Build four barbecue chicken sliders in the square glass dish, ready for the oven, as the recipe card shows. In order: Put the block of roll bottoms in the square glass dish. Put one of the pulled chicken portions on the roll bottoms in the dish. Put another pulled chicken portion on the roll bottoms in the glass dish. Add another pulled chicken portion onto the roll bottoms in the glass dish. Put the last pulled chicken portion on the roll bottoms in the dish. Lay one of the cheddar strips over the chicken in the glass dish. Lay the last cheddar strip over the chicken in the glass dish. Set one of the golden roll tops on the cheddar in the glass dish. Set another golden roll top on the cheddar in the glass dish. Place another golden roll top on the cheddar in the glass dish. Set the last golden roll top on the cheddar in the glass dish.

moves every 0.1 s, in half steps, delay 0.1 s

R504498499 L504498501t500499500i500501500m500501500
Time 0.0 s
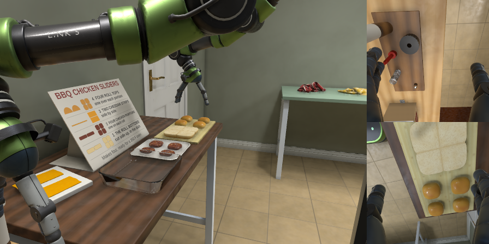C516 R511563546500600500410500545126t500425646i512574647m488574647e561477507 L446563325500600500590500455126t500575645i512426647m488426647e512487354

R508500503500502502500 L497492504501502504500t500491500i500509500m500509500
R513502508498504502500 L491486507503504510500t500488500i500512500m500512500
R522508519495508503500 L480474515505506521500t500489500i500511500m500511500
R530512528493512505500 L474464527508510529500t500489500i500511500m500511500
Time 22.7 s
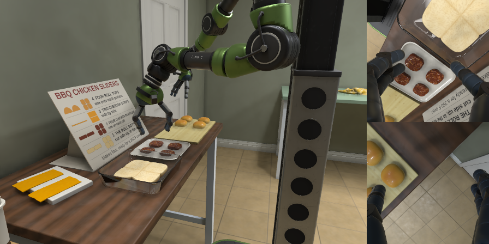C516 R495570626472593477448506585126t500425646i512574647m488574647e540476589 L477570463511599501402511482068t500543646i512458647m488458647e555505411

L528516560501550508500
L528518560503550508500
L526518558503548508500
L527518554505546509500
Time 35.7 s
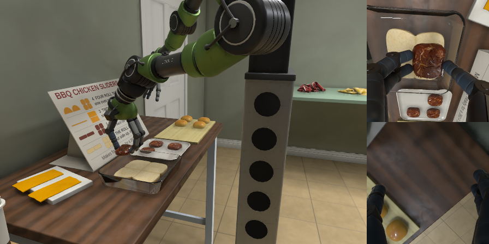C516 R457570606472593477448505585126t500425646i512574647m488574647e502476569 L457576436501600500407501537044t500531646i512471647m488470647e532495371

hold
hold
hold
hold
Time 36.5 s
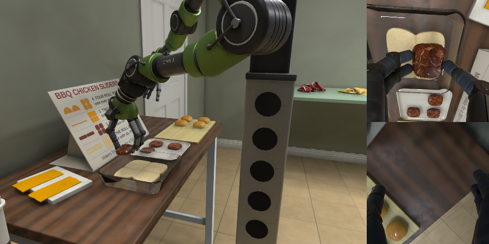C516 R457570606472593477448506585126t500425646i512574647m488574647e501476569 L457576436501600499407501536044t500531646i512471647m488470647e532495372

hold
L498514498
L498532498
L496556499502498502500
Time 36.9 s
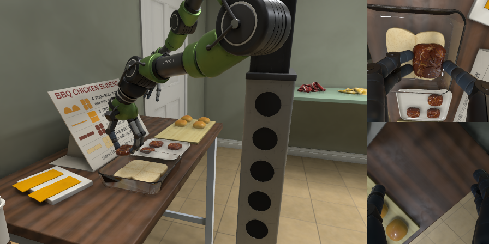C516 R457570606472593477448506585126t500425646i512574647m488574647e501475569 L457577436501600499407501536044t500531646i512471647m488470647e532495372

L496570499
L498572500
L500566498
L500552498
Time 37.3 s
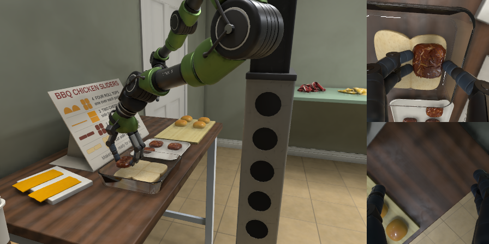C516 R457570606472593477448506585126t500425646i512574647m488574647e501475569 L456588436500600500407500536044t500531646i512471647m488470647e530497375

L501540496i500501499
L500524498t500500499i500499500m500499500
Lt500504500i500495500m500495500
Lt500506500i500493500m500493500
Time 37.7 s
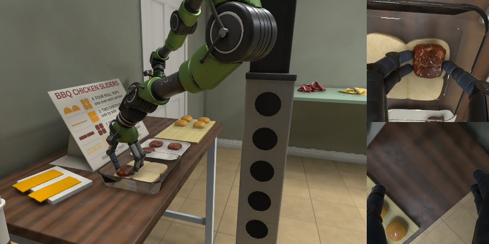C516 R457570606472593477448506585126t500425646i512574647m488574647e501475569 L456594436500600500407500536046t500532646i512470647m488469647e528498377

Lt500506500i500493500
Li500496500
hold
hold
hold
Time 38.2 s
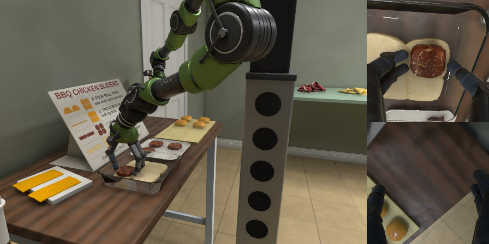C516 R457570606472593477448506585126t500425646i512574647m488574647e501475569 L456594436500600500407500536059t500539646i512463647m488463647e528498377

hold
L503482496
L503464496
L503440496
L504422501
L514404518
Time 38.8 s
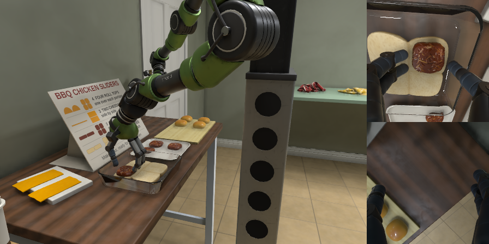C516 R457570606472593477448506585126t500425646i512574647m488574647e501475569 L456590436500600500407500536059t500539646i512463647m488463647e529497375

L525396540t500504500i500496500m500496500
L541410568500498500500t500505500i500494500m500494500
L554434592
L561458610
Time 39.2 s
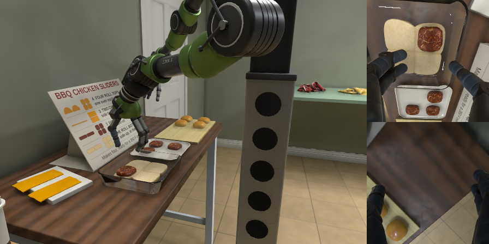C516 R457570606472593477448506585126t500425646i512574647m488574647e501475569 L459574441500600500407500536064t500542646i512460647m488460647e526496368

L566476618
L570488623t500501500
L572498623
L572504623
